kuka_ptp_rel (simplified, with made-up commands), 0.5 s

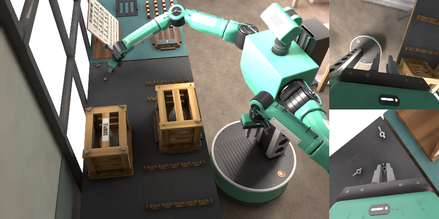R joints 97 48 -122 58 -93 55 57, 772 -579 18, 32 -28 -91, -66 -75 0, 14. L joints 131 71 -100 135 120 -101 -39, 353 298 271, 1 0 -100, 96 -26 1, 24. Torso joints 543. Base. Camera 980 956 1472, -21 -60 -77, -93 36 -2

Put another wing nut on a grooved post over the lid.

R: PTP_REL {A1 6.62, A2 5.70, A3 1.59, A4 14.49, A5 -1.86, A6 1.45, A7 -9.34}
R: GRIP(0.1)
